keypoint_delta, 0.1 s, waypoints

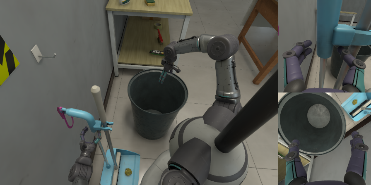R 164 603 627, 0 100 0, -67 0 -74, 83, tips 0 -50 96, 8 49 97, -8 49 97. L -180 636 323, 7 0 100, 100 1 -7, 43, tips 0 28 96, 8 -27 97, -8 -27 97. Camera 1333, 2 76 65, 100 -3 0

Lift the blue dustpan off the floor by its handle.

R500500500 L503500532477499502519500499t500488500i500512500m500512500
